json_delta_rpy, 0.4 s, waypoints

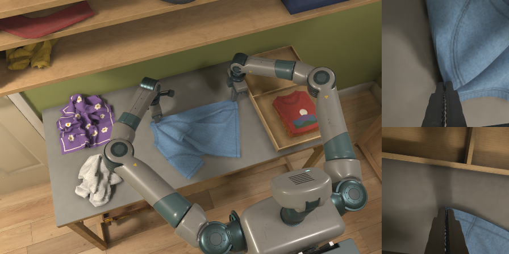R 718 -105 824, -2 0 -100, -100 0 2, 3. L 717 288 823, -2 0 -100, -100 0 2, 4. Base. Camera -106 368 2191, 47 -14 -87, -30 -95 -1

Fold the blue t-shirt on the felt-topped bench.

{"right": {"position": {"x": 15.1, "y": -0.1, "z": -6.9}, "rotation": {"roll": 0.0, "pitch": -0.6, "yaw": 0.0}, "grip": 0.04}, "left": {"position": {"x": 16.4, "y": 0.4, "z": -6.3}, "rotation": {"roll": 0.2, "pitch": -0.6, "yaw": 0.0}, "grip": 0.02}, "base": {"forward": 0.0, "left": -0.2, "turn_left": 0.0}}
